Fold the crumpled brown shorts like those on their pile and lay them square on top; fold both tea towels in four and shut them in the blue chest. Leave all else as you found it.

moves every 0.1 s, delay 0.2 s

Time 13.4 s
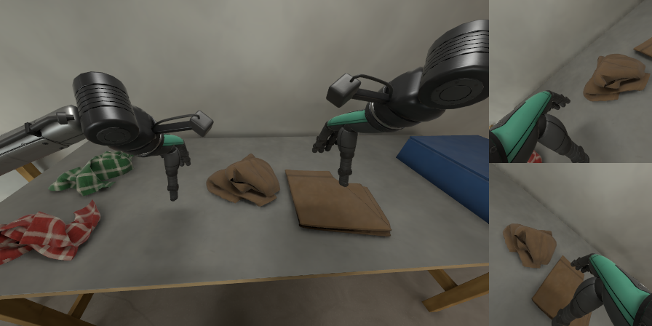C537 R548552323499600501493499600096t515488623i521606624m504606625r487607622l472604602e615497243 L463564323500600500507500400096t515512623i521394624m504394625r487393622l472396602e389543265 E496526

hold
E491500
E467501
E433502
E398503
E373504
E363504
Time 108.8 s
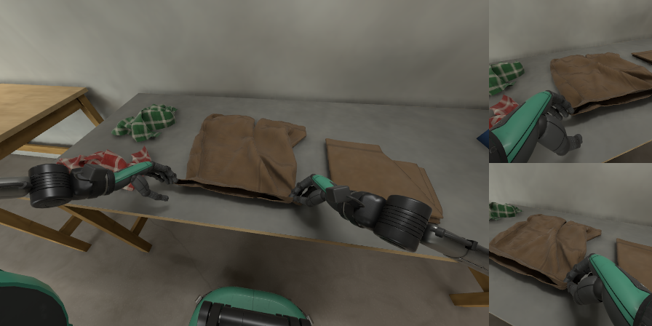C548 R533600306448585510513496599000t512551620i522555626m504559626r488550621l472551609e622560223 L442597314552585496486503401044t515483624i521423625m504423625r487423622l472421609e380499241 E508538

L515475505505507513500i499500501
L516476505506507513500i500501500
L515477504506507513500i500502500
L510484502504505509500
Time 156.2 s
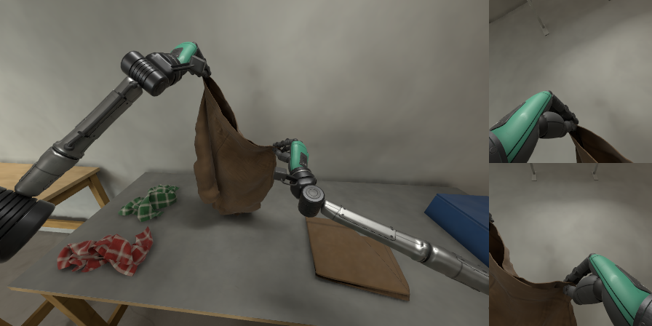C528 R528551377454522586544421544000t515541625i522552626m506551626r487547622l472549609e603567270 L469497393533545583497588453000t512457625i522452625m502450627r487453622l472451609e404548292 E505525

R509476508506488488500 L484506505499504499500
R510475510506488488500 L483507505498504499500
R509474511505490487500 L483508506498504499500
R508470514500496488500e504468506 L482509508498504498500
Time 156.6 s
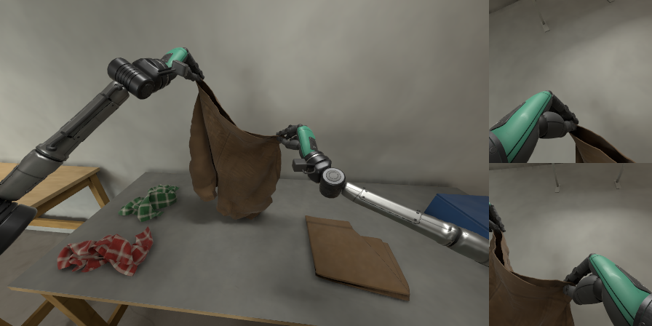C528 R531542381444525579522412543000t515541625i522552626m506551626r487547622l472549609e608560269 L463500395538547580496587451000t512457625i522452625m502449627r487453622l472451609e400547289 E505525

R507465517496503490500e502451510 L481511511498504498500
R507461521494507491500 L481512514499504498500
R505464523494508491500e491441511 L483514515499503498500
R503469521494507493500e486434508 L486512514499502498500e499499498
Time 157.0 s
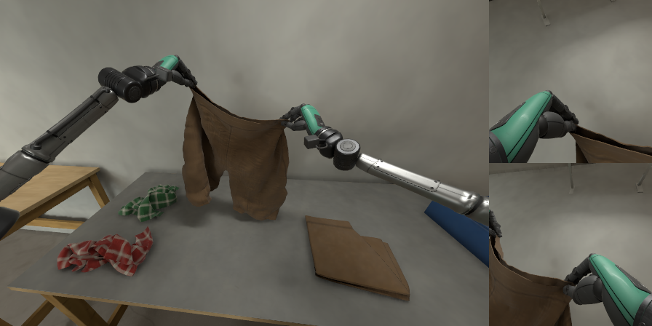C528 R534529388449535578509411545000t515541625i522552626m506551626r487547622l472549609e608543273 L456505399544548576495586449000t512457625i522452625m502449627r487453622l472451609e397546287 E505525

R502475518495506495500e479426503 L490510512499502499500e500495500
R504477517495506495500e471422498 L492509510499502499500
R506478515496506495500e464429496 L491508509499502499500
R506478513497505496500e462443495 L492507507
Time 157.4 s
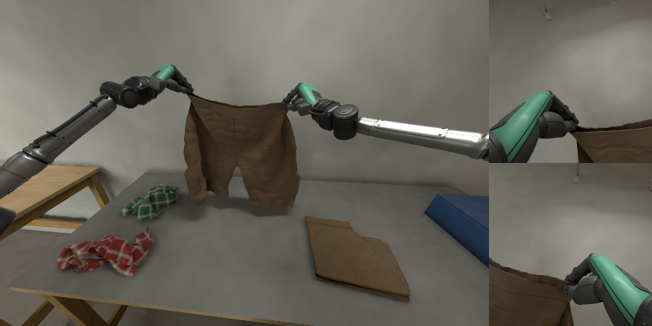C528 R536518396459545579506414551000t515541625i522552626m506551626r487547622l472549609e600516274 L451510405547548574495585448000t512457625i522452625m502449627r487453622l472451609e397544286 E505525

R504486508e473466496 L495504504
R503494503499502499500e487485498
R502499500
hold
